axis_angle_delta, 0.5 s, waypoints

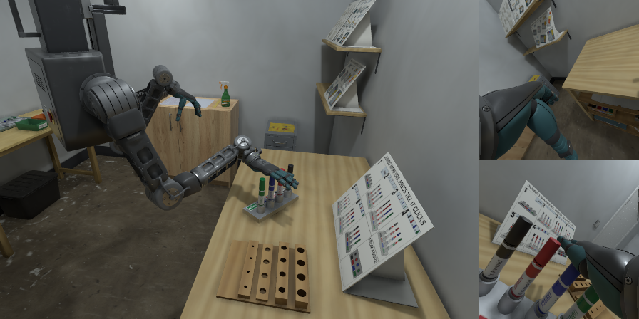R 497 -463 103, 0 -47 -89, 3 -88 47, 30, tips 57 104 74, 26 144 97, 4 153 102, -18 145 98. L 454 70 270, 0 0 -100, -100 0 0, 96, tips 15 12 123, 21 -106 124, 4 -106 125, -13 -107 122. Camera -189 -1026 669, 59 67 -44, 76 -65 2

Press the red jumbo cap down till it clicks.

right position: 5.2 0.0 1.2; rotation: -0.93 -0.35 0.11 0.2; gripper: 2.9; thumb: -0.1 0.0 0.0; index: 0.0 0.0 0.0; ring: 0.1 0.0 0.0
left position: 0.1 0.0 0.0; rotation: -0.15 -0.24 0.96 0.1
